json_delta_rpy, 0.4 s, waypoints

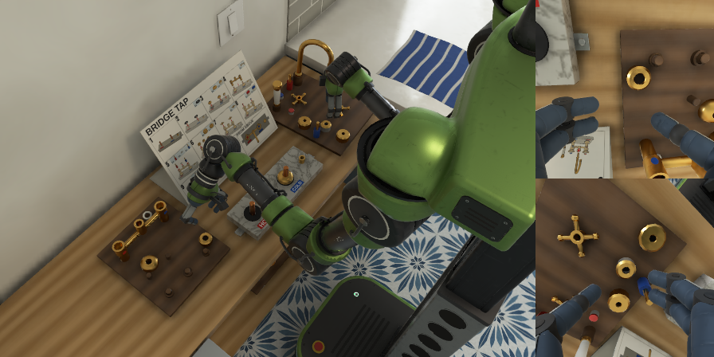R 494 -309 117, 0 0 -100, -69 72 0, 52, tips 0 -35 145, 12 34 147, -12 34 147. L 547 233 94, 0 10 -99, 10 99 10, 52, tips 0 35 132, 12 -34 133, -12 -34 133. Base. Camera -10 644 1262, 35 -44 -83, -78 -62 0

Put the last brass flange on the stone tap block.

{"right": {"thumb": {"thumb_x": 0.0, "thumb_y": -0.3, "thumb_z": 0.0}, "index": {"index_x": 0.0, "index_y": 0.3, "index_z": 0.4}, "middle": {"middle_x": 0.0, "middle_y": 0.3, "middle_z": 0.4}}, "left": {"position": {"x": 46.3, "y": 166.0, "z": -25.7}, "rotation": {"roll": 0.2, "pitch": -0.6, "yaw": 16.1}, "grip": 0.40, "thumb": {"thumb_x": 0.0, "thumb_y": -0.3, "thumb_z": -0.5}, "index": {"index_x": 0.0, "index_y": 0.4, "index_z": -0.5}, "middle": {"middle_x": 0.0, "middle_y": 0.2, "middle_z": -0.4}}, "base": {"forward": 0.1, "left": 0.0, "turn_left": 0.0}}
